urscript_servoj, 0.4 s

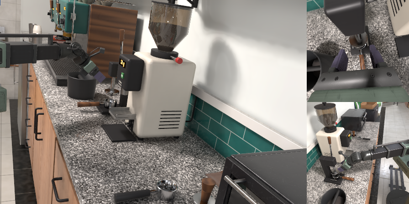R joints -90 99 99 -28 -49 -141, 110 719 183, 35 66 -67, 88 -47 0, 60. Torso joints 735. Base. Camera 1218 -371 583, -54 78 -30, 78 60 15
servoj([-1.5767, 0.099, 0.099, -0.4882, -0.8527, -2.4637])
rq_move(93)
set_torso([0.735])
set_base([0.000, 0.000, 0.0000])

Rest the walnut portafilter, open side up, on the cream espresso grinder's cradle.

servoj([-1.5790, 0.098, 0.098, -0.5072, -0.8383, -2.4501])
set_torso([0.687])
set_base([0.000, 0.000, 0.0003])
